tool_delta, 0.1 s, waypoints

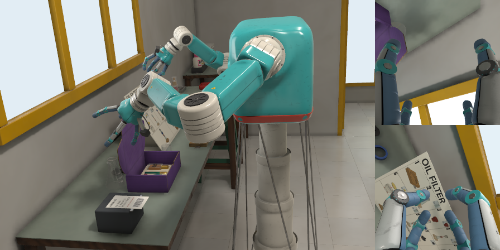R -195 336 1808, -75 66 -1, -16 -17 97, 36, tips 0 -24 123, 25 0 123, 0 25 123, -25 0 123. L -260 399 1232, -68 65 33, -18 28 -94, 126, tips 0 73 123, 73 0 123, 0 -72 123, -73 0 123. Base. Camera 685, -3 31 95, 100 8 0

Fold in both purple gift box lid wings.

R500490502503497482493t500503500i496500499m500496499r504500499 L499495503499505504483t500488500i487500500m500512500r512500500 B499500500
